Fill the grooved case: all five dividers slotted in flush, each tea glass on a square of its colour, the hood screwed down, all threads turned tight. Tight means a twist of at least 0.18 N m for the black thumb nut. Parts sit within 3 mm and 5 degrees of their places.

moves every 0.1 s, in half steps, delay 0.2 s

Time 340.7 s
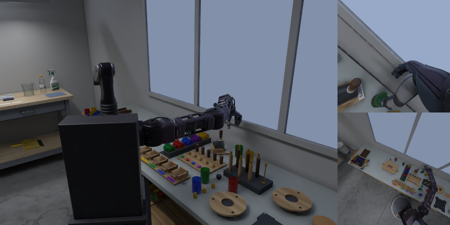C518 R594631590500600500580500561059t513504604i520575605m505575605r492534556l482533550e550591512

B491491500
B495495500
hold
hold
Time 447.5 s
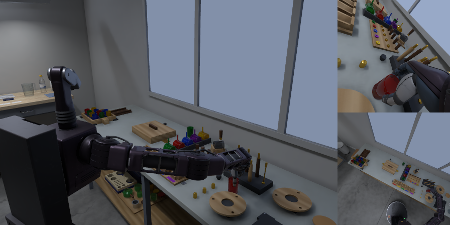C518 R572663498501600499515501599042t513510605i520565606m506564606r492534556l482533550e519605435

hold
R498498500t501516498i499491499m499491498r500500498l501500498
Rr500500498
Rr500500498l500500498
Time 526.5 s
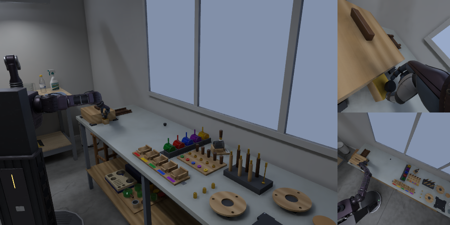C518 R360661742500600500554500584017t506518604i519559605m505538558r492534553l482534547e366600659

Rt509514499i493486496
Rt512515498i491485495
Rt514509499i493489496
hold
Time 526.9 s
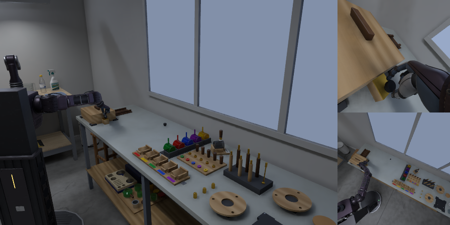C518 R360661742500600500554500584003t498528604i525549604m505538558r492534553l482534547e366600659

Rt514510498i494489495
Rt514512497i494489495
Rt513513496i493488495
Rt513514495
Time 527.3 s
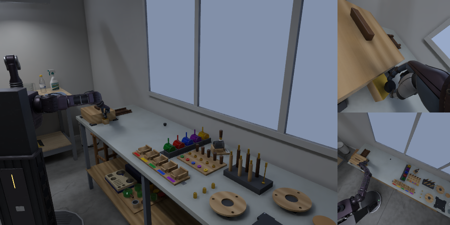C518 R360661742500600500554500584006t501525604i524551605m505538558r492534553l482534547e366600659

Rt513515494i495486494
Rt511517494i497485494
hold
Rt502499500i497502500
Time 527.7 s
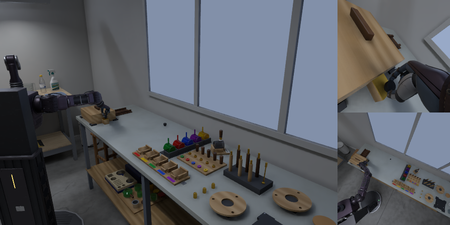C518 R360661742500600500554500584012t509522604i516555605m505538558r492534553l482534547e366600659

Rt501496500i498505500
Rt500496500
Rt495498500i504502500
Rt489501500i511499500
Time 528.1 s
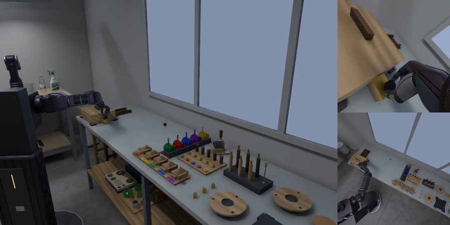C518 R360661742500600500554500584016t512519604i512559605m505538558r492534553l482534547e366600659

Rt485506500i515494500
Rt487508500i512493500
Rt496510500i504491499
Rt506513499i495488497
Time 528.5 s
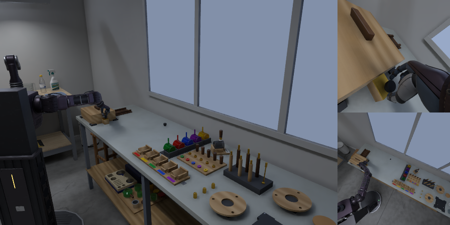C518 R360661742500600500554500584016t502519605i522558605m505538558r492534553l482534547e366600659

Rt512515498i491485495
Rt514509499i493489496
Rt514509499
Rt514509498
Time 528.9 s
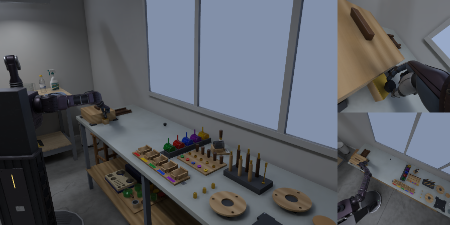C518 R360661742500600500554500584003t498528604i525550605m505538558r492534553l482534547e366600659

Rt513511497i493489495
Rt513512496
Rt513513495i493488494
Rt513515495
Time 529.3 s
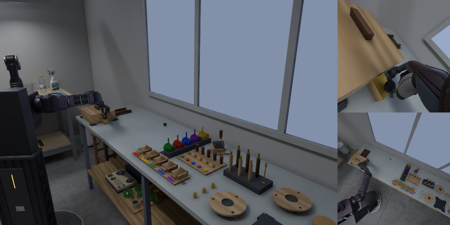C518 R360661742500600500554500584008t503525604i522552605m505538558r492534553l482534547e366600659

Ri496486495
Rt510517494
Rt504500499i497501500
Rt502497500i498503500
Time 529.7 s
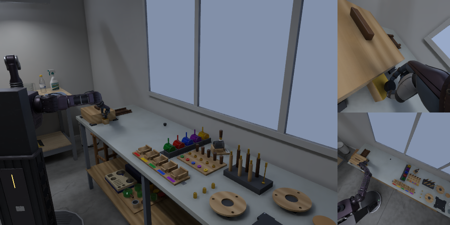C518 R360661742500600500554500584012t510522605i515555605m505538558r492534553l482534547e366600659

Rt501496500i499505500
Rt498497500i502503500
Rt491500500i508500500
Rt486504500i514496500
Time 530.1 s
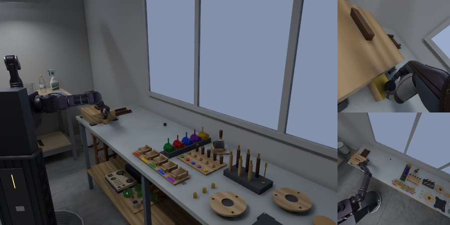C518 R360661742500600500554500584017t513519604i512559605m505538558r492534553l482534547e366600659

Rt485508500i513493500
Rt492509499i507492499
Rt502512499i499489498
Rt511514499i493486496
